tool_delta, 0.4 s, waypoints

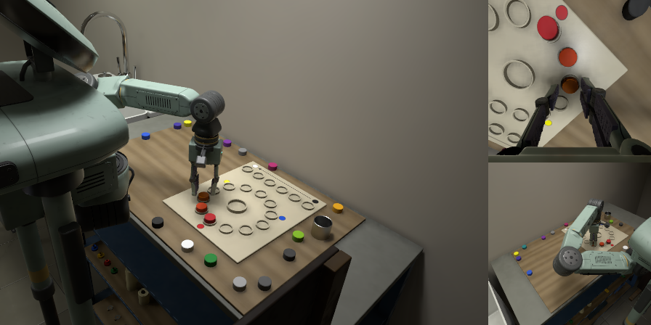R -57 620 892, 0 100 0, -100 0 9, 38. Base. Camera 678, 5 51 86, 100 -9 0

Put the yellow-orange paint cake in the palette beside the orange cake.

R486356480500500497504
